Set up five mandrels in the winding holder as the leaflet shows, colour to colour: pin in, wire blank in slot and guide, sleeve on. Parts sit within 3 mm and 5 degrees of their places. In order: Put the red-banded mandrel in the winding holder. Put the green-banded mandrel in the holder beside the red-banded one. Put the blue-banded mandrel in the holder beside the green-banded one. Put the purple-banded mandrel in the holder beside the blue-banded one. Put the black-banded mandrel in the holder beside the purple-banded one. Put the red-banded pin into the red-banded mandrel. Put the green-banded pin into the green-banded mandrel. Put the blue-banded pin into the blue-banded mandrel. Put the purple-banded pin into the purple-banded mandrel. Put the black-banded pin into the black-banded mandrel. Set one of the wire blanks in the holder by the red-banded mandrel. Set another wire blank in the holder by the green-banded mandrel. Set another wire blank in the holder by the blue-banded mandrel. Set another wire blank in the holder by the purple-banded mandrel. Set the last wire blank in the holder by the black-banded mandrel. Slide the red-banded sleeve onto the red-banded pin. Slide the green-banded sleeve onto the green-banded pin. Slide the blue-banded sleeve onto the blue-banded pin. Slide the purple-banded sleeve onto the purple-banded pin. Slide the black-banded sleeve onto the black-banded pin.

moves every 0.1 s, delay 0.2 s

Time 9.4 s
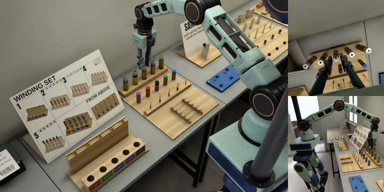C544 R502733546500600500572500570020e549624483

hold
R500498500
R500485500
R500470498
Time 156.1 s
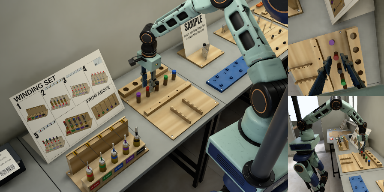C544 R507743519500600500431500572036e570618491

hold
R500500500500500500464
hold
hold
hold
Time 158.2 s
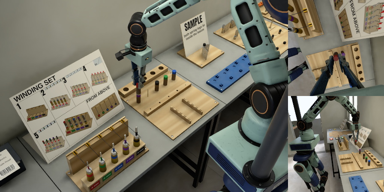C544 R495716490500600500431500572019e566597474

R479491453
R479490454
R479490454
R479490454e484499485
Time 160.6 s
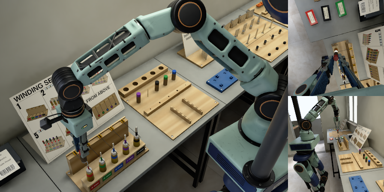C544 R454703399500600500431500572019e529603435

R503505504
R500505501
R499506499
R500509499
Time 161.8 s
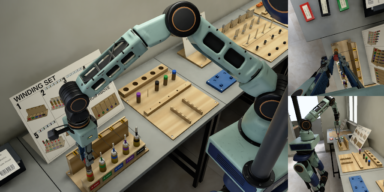C544 R456717400500600499431501572019e526608437

R500500500500500500517
hold
hold
hold
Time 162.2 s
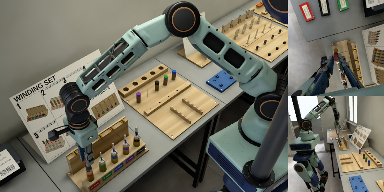C544 R457717400500600499431501572025e526608437

hold
hold
R500494500
R500483500
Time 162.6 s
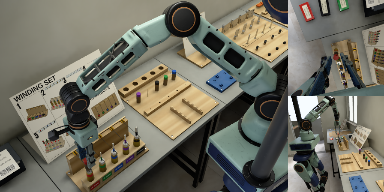C544 R457717400500600499431501572036e526608437

R504476509500503500500
R512477523500508500500
R520486536500512500500
R524498544500515500500e524484522
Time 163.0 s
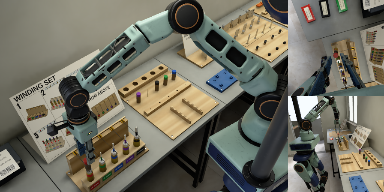C544 R458710403500600500433500574036e531601439

R525506549500516499500
R525509549500516499500
R526510549500516500500
R526509547500516500500
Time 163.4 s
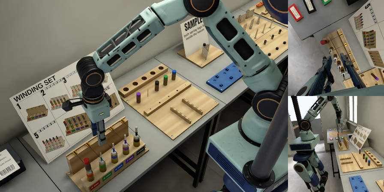C544 R468710423500600500452500588036e542595448

R526508548500516499500
R525509548500516499500
R525509548500516500500
R526509548500516500500
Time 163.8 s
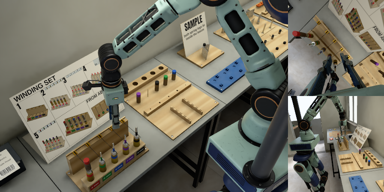C544 R479714445500600499475501597036e551591455

R527509549500516499500
R526509549501516499500
R526510548501516500500e515503517
R526509548500516500500
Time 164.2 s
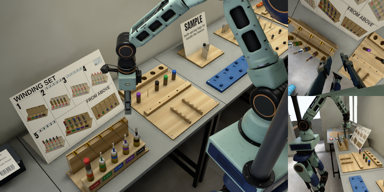C544 R491718466500600499500501600036e558591461

R526509548500516500500
R526509549500516499500
R525509548501516499500
R526509548501516500500
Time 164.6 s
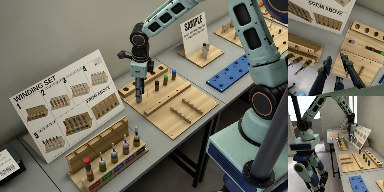C544 R502722488500600499525501597036e564593469

R526509548501516500500
R526509548500516500500
R526509548500516500500
R526509548501516500500
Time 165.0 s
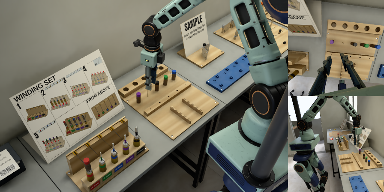C544 R513726509500600499548501588036e569598477

R525510547501515500500
R525513546501515500500
R520516537501510500500
R514518524501505500500
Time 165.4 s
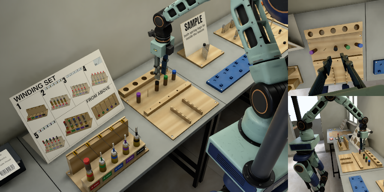C544 R524730530500600499567501574036e573606485

R505513510
R501506503
hold
hold
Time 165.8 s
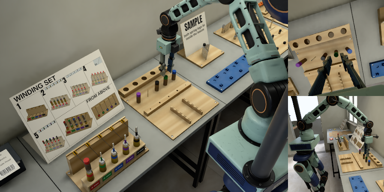C544 R528737539500600499573501569036e574611489

R500506500
R499513501500499500500
R499515501e500510506
R500513500e500509505
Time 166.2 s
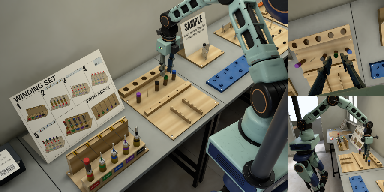C544 R529739539500600500572500569036e573613490

R500508500e499505503
R500505499e499503502
R500503500
hold
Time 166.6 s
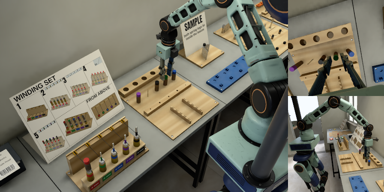C544 R528743540500600499572500570036e573616491

hold
hold
R500500500500500500464
hold
hold
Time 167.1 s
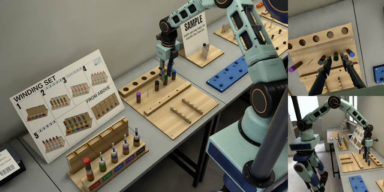C544 R528744540500600500572500569036e573616491

hold
hold
hold
R500495500
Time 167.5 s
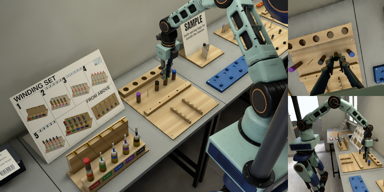C544 R528744540500600499572500570019e573616491

R500486500
R500477500
R500471500
R496467493
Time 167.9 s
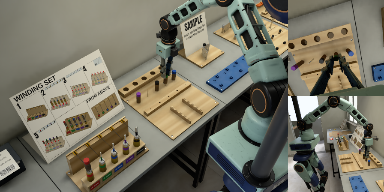C544 R528739540500600500572500569019e574612490

R490466480
R483471467
R479480459
R476487454
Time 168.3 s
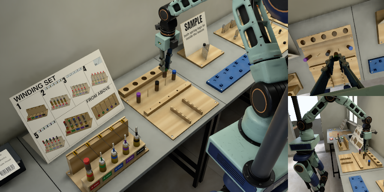C544 R524725532500600500572500570019e574601482

R475489453
R475489452
R475489453
R475489452e491488480
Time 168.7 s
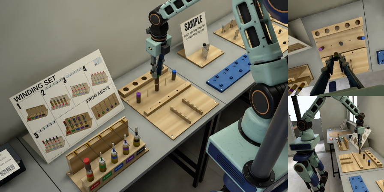C544 R514719511500600500572500570019e569593471

R475489452
R476489453
R475489452
R476489452
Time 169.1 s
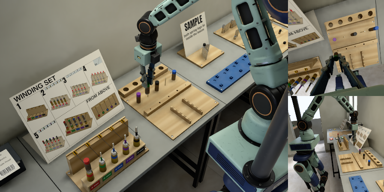C544 R503715490500600500572500570019e564588461

R475489452
R476489452
R475489452
R476489453
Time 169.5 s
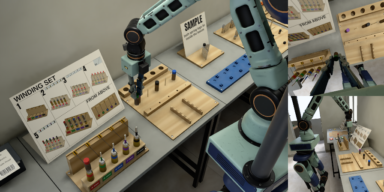C544 R493710468501600500572500569019e559585452

R476489453
R475489452
R475489452
R475489452e486504487
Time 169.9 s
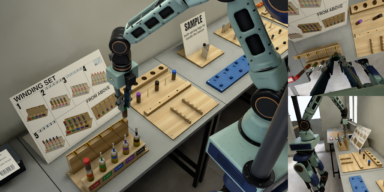C544 R483705447501600500572499570019e553584443

R476490452
R476491452
R476493454
R480499462
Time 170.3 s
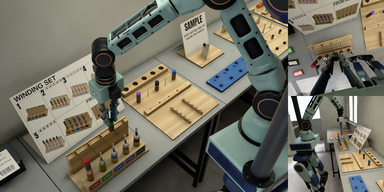C544 R472701425501600500572499570019e546586436

R487507474
R494509487
R498504496
hold
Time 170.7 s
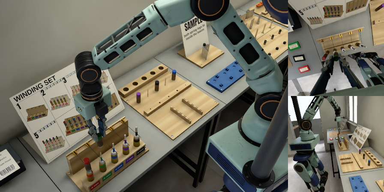C544 R466702413501600500572499570019e540590431

hold
R501503494499500500500
R502506489
R502507492
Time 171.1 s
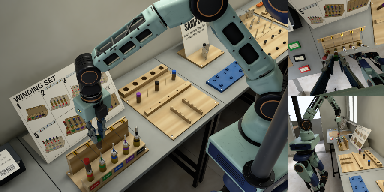C544 R466703412501600499572500569019e540590431

R501506497
R500506500
R500507501
R500511500
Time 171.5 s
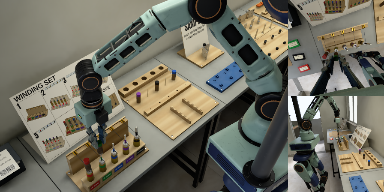C544 R466706410501600499572500569019e539591430

R500516500
R500520500
R500520500
R501515500
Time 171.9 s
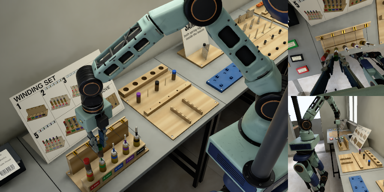C544 R466713410501600499572500569019e536594430

R501508500
R500503500
hold
hold
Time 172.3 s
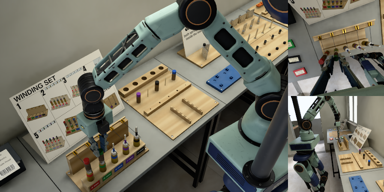C544 R466718410501600499572500569019e534596430

R500501500500500500517
hold
hold
hold
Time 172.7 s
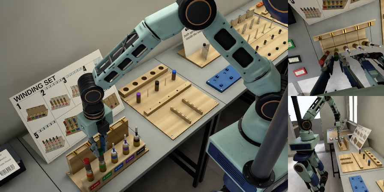C544 R466718410501600499572500569029e534596430

hold
hold
R500493500
R500482500
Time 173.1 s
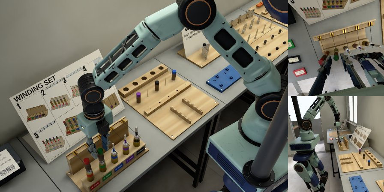C544 R466718410501600499572500569036e534596430

R504476507
R512477521
R518486534
R522498542
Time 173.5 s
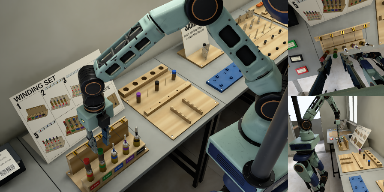C544 R469709414500600499572500569036e540590432

R524506545
R524508546e517495521
R524508545e516497521
R524509545
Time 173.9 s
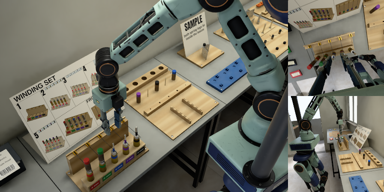C544 R478710434500600499572501569036e548586440

R524509544
R525509546
R525508546
R524508546
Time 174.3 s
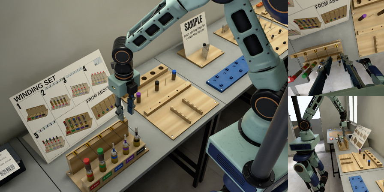C544 R489714454500600499572501570036e555586448

R524509545
R524509545
R525509546
R525508546
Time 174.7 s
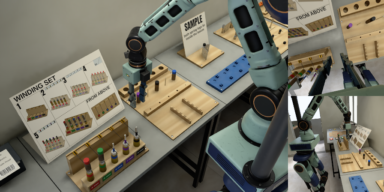C544 R499718474500600498572501570036e560587457

R524508545
R524509545e514509522
R525509546e515510523
R525508545e514511521
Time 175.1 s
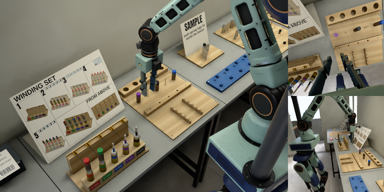C544 R510722494500600498572501569036e566590466

R524508545e513512520
R524509545e513513520
R525509546e513515521
R525509546e514516520
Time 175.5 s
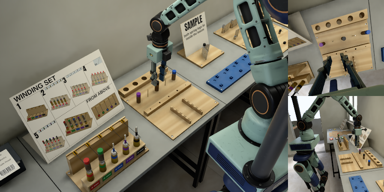C544 R520725514500600498572501569036e572596476

R525509546e513518520
R525509546e513519519
R524510544e512521519
R523513542e510524518
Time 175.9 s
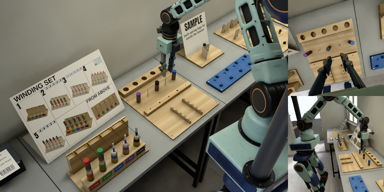C544 R531729535500600498572501570036e578604486

R518515534e507523515
R510516520e503517511
R505512509e501510506
R501505503
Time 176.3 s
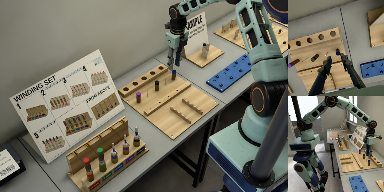C544 R539736549500600498572502569036e581615493

R500501500
hold
hold
R499506500501501500500
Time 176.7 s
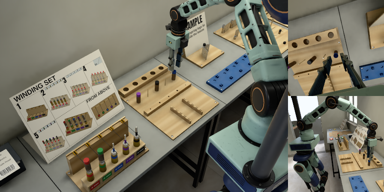C544 R539737550500600499572501569036e581616493

R499512500
R499514500501500500500
R500511500
R501509499
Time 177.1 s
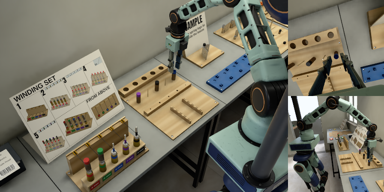C544 R539741550500600500572500569036e580617494

R500505500
R500502500
hold
hold
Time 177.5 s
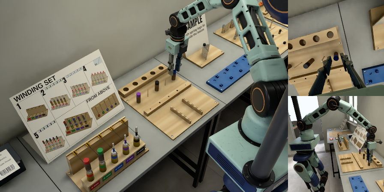C544 R539744550500600500572500569036e580619495

hold
R500500501500500500464
hold
R500500500
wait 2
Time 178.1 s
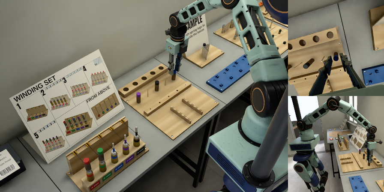C544 R539744550500600500572500569021e580619495

hold
R500495500
R500486500
R500477500
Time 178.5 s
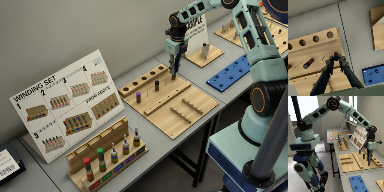C544 R539744550500600500572500569019e580618495

R500471500
R496468493
R490467480
R482471467
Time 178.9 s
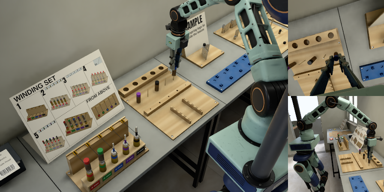C544 R539733550500600500572500569019e581611491

R478479458
R476487453
R475489452e490480479
R475489452e491482480
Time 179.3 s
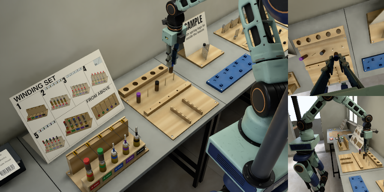C544 R531722534500600501572500569019e578598480

R476489452
R475489452
R474489452
R475490453
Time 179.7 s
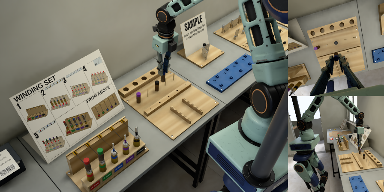C544 R521717513500600501572500569019e573590470

R476490453
R475489452
R475489452
R475489452
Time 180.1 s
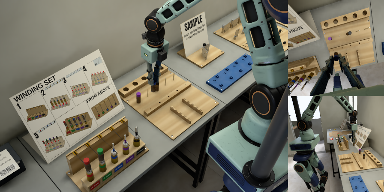C544 R510713492500600501572499569019e568585460

R475489452499500500500
R476489452
R476489453
R475489452e489499486
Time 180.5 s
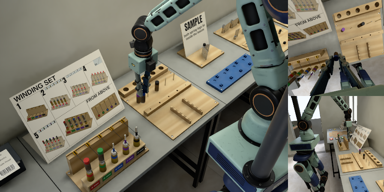C544 R499708470501600500573499569019e563582450

R475490451
R475490452
R476489453
R476491453
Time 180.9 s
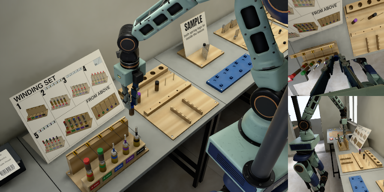C544 R489704449501600500572499569019e558581443

R476493453
R479499460
R486507474
R493509487
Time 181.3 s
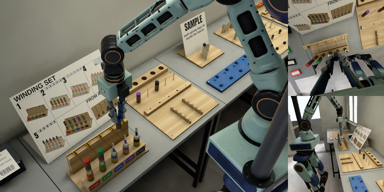C544 R478700428501600501572499569019e550584436

hold
hold
R500500500
R500500500
